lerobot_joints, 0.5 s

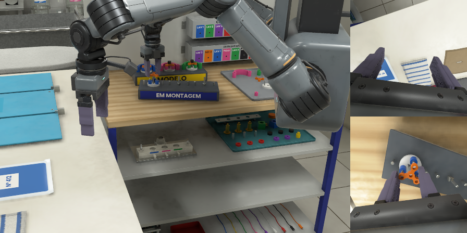R joints -57 146 17 64 -51 46 -9, 587 -502 106, 0 0 -100, -79 -61 0, 39. L joints 138 -6 126 78 74 53 -153, 529 414 306, 0 0 -100, 0 100 0, 94. Torso joints 380. Base. Camera 190 1344 770, 14 -90 -42, -99 -17 2
{"right_j1.pos": -57.2, "right_j2.pos": 146.1, "right_j3.pos": 17.5, "right_j4.pos": 64.1, "right_j5.pos": -51.0, "right_j6.pos": 45.7, "right_j7.pos": -8.7, "right_grip.pos": 41, "left_j1.pos": 138.3, "left_j2.pos": -6.2, "left_j3.pos": 126.1, "left_j4.pos": 78.0, "left_j5.pos": 74.1, "left_j6.pos": 52.6, "left_j7.pos": -153.5, "left_grip.pos": 100, "t1.pos": 379.7, "forward.pos": 0.0, "left.pos": 0.0, "turn_left.pos": 0.0}

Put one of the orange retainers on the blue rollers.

{"right_j1.pos": -58.7, "right_j2.pos": 145.1, "right_j3.pos": 18.3, "right_j4.pos": 64.8, "right_j5.pos": -49.5, "right_j6.pos": 43.4, "right_j7.pos": -7.7, "right_grip.pos": 57, "left_j1.pos": 138.3, "left_j2.pos": -6.2, "left_j3.pos": 126.1, "left_j4.pos": 78.0, "left_j5.pos": 74.1, "left_j6.pos": 52.6, "left_j7.pos": -153.4, "left_grip.pos": 100, "t1.pos": 379.7, "forward.pos": 0.0, "left.pos": 0.0, "turn_left.pos": 0.0}
